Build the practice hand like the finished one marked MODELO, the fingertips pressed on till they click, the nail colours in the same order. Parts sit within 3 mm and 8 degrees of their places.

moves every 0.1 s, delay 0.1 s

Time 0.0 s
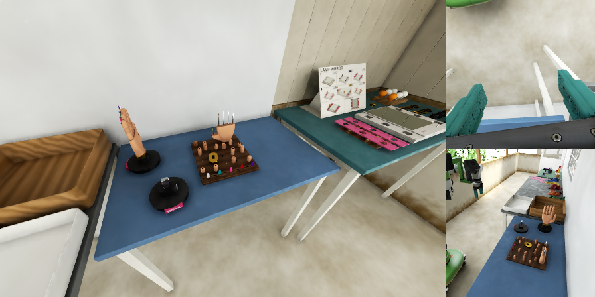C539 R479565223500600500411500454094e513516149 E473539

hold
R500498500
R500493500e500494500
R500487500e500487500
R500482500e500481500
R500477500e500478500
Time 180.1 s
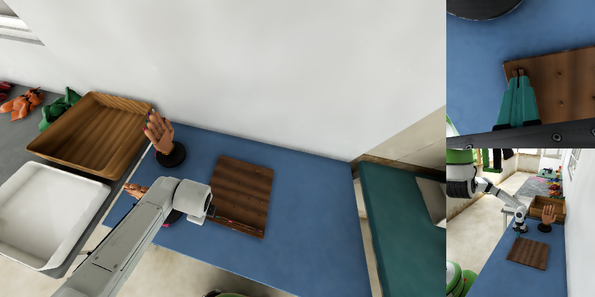C559 R485653272500600500530500595001e457554205 E510559

R500480500
R499469500
R499461500
R498452500
R496447500e494466494
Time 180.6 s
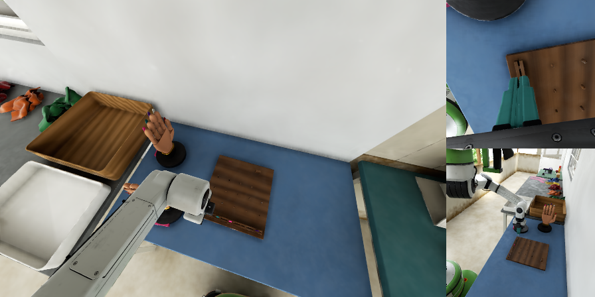C559 R484638272500600500530500595001e454544202 E510559

R493445501500499500500e495463494
R490446501e496463491
R487447502500499500500
R483448502500498500500
R478450504500498500500
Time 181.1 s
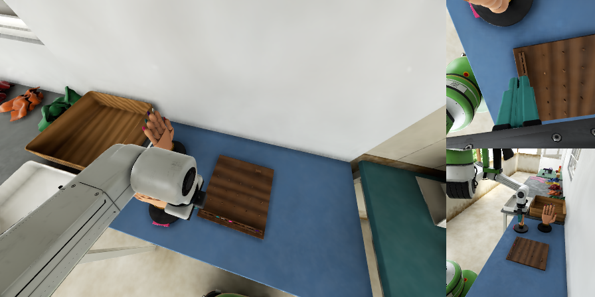C559 R479609273500600501528500596001e453525197 E510559

R472453504499498500500
R465459505499497500500e502476495
R459466507500496500500e502480497
R452473507500496500500e501490498
R450480507500496500500e501494502
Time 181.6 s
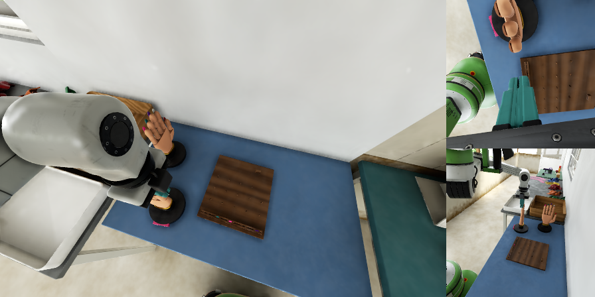C559 R462588275500600500523500597001e454515194 E510559

R450486508500495500500e500498506
R453491508500495500500e500500508
R463503505
R475514503500498501500
R488518502
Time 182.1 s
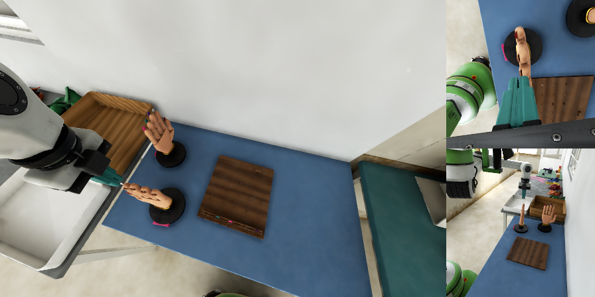C559 R439584278501600500516500599001e453517198 E510559

R496516501
R500509500
hold
R501500500
hold
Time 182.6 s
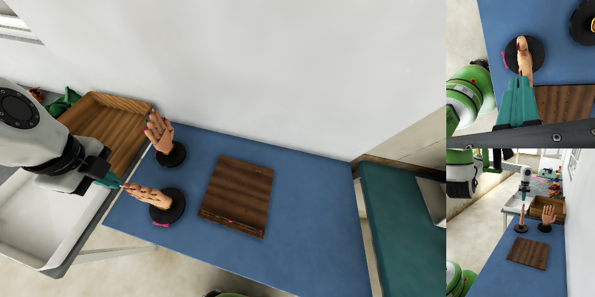C559 R437589279500600500515500599001e453520199 E510559

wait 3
R500501500
R500503500500501500500
R500505500
R501506500500501499500
R501506500
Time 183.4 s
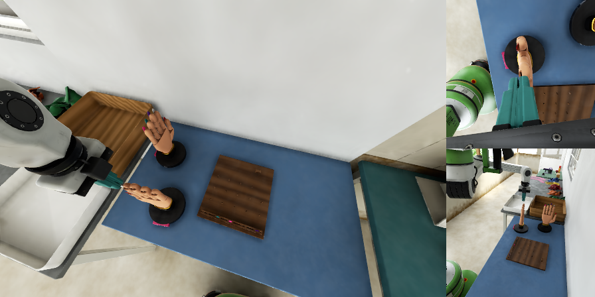C559 R437591279500600500516500599001e453521199 E510559

R500506500500501500500
R500505500
R500505500
R501505500
R500505500
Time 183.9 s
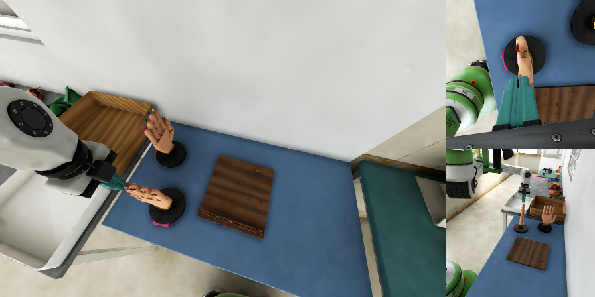C559 R437594279500600500517500598001e453523199 E510559

R500505500
R500505500e500501501
R500504500e500500501
R500502500e500500500
Re500500500
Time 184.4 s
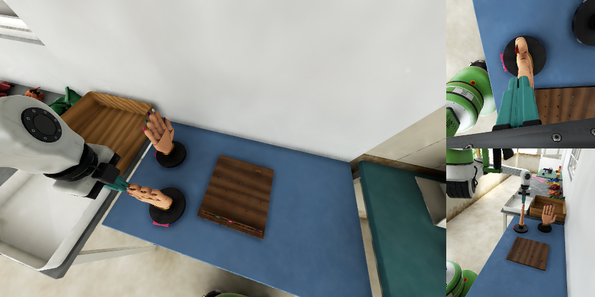C559 R437597279501600500517500598001e453524200 E510559

hold
hold
R500500499500500500512
hold
hold
hold
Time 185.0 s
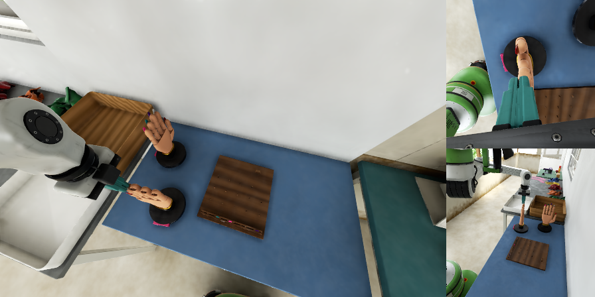C559 R437597279500600500517500598001e453524199 E510559

hold
hold
hold
hold
R501489500
